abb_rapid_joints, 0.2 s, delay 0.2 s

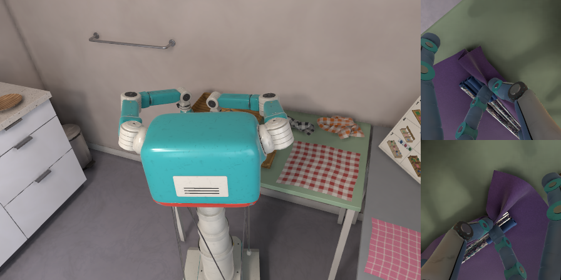R joints 78 17 -76 74 78 -84 -95, 467 -6 33, -1 -2 -100, -97 23 0, 0, tips 0 -6 124, 75 0 122, 0 5 124, -75 0 122. L joints 79 39 -83 78 88 -76 -132, 525 164 36, -1 -1 -100, 99 -13 0, 0, tips 0 5 124, 75 0 122, 0 -6 124, -85 0 118. Torso joints 425. Base. Camera -897 -175 1095, 77 12 -62, 9 -99 -9
T_ROB_R: MoveAbsJ [78.5,16.7,-75.8,73.9,78.5,-84.3,-94.7], vmax, fine, tool0;
T_ROB_R: g_MoveTo 0.0;
T_ROB_R: Set_thumb [0.0,-6.0,124.3];
T_ROB_R: Set_index [75.0,0.0,121.6];
T_ROB_R: Set_middle [0.0,5.3,123.5];
T_ROB_R: Set_ring [-75.0,0.0,121.6];
T_ROB_L: MoveAbsJ [78.8,38.5,-82.6,77.9,87.9,-75.8,-132.3], vmax, fine, tool0;
T_ROB_L: g_MoveTo 0.0;
T_ROB_L: Set_thumb [0.0,5.4,124.1];
T_ROB_L: Set_index [74.8,0.0,121.7];
T_ROB_L: Set_middle [0.0,-5.5,123.9];
T_ROB_L: Set_ring [-85.0,0.0,117.6];
Set_torso [425.1];
Set_base [0.0,0.0,0.0];

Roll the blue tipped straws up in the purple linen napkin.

T_ROB_R: MoveAbsJ [78.5,17.0,-75.7,76.9,78.2,-85.0,-91.9], vmax, fine, tool0;
T_ROB_R: Set_thumb [0.0,28.9,92.1];
T_ROB_R: Set_index [75.1,0.0,121.5];
T_ROB_R: Set_middle [0.0,-35.8,75.7];
T_ROB_R: Set_ring [-75.1,0.0,121.5];
T_ROB_L: MoveAbsJ [78.5,41.0,-82.5,82.8,87.4,-75.9,-129.8], vmax, fine, tool0;
T_ROB_L: g_MoveTo 0.4;
T_ROB_L: Set_thumb [0.0,-29.6,92.0];
T_ROB_L: Set_index [74.9,0.0,121.6];
T_ROB_L: Set_middle [0.0,35.7,74.9];
T_ROB_L: Set_ring [-84.9,0.0,117.7];
